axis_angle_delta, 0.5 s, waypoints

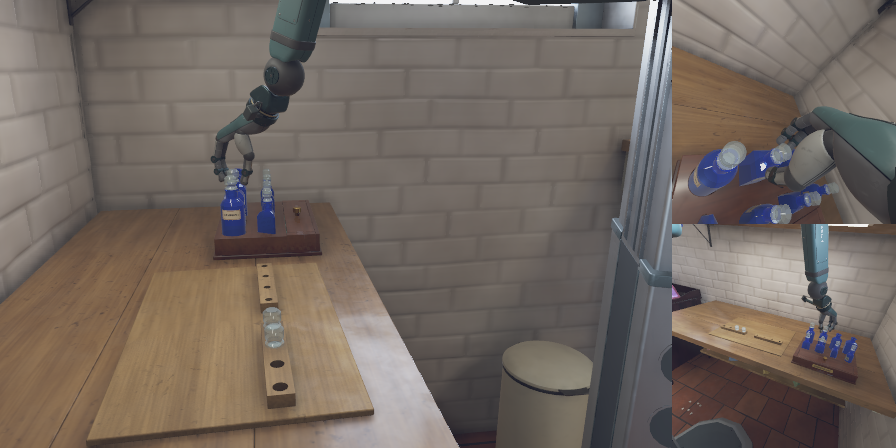R 660 -160 941, 5 -1 -100, 96 -28 5, 36, tips 15 22 124, 23 74 125, 4 72 125. Camera 145 840 1159, 28 -92 -28, -96 -29 0

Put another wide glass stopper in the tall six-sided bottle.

position: 0.0 0.2 1.1; gripper: 3.6; thumb: 0.0 -0.1 0.1; index: 0.0 -0.2 0.1; middle: 0.2 0.1 0.1
